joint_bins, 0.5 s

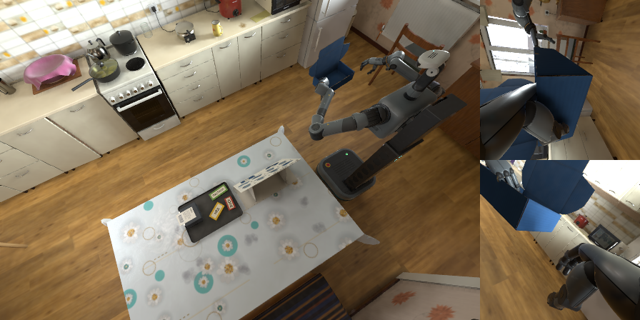R joints -8 55 6 132 57 -60 5, 516 -300 167, 21 10 -97, 88 41 23, 46, tips 16 16 124, 26 78 125, 6 78 124, -15 79 121. L joints 29 63 -41 123 53 -31 -40, 594 101 164, 72 -10 -69, -1 99 -15, 3, tips 17 -32 123, 24 -52 125, 6 -52 124, -13 -52 121. Torso joints 595. Base. Camera -248 1182 1403, 42 -16 -89, -48 -87 -7

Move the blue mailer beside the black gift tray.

128 128 128 128 128 128 128 123 128 128 128 128 128 128 128 128 128 128 128 128 128 128 128 128 128 128 128 0 128 128 128 128 127 128 128 127 128 128 128 128 128 255 128 128
